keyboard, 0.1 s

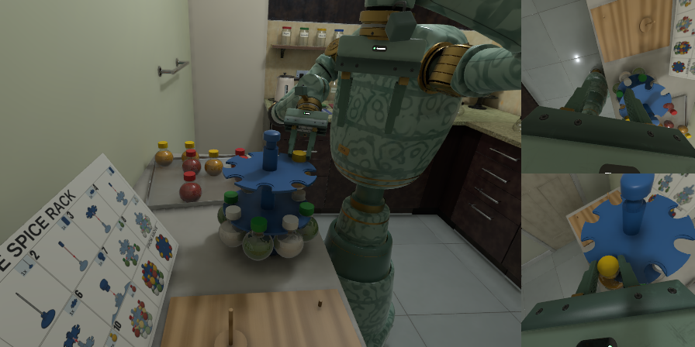R 112 276 724, -20 66 -73, -96 0 27, 35. L 169 119 461, -1 100 0, -93 -1 37, 60. Base. Camera 510, 2 42 91, 100 -4 0

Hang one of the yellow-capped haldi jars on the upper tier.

R> d2 s3 x10
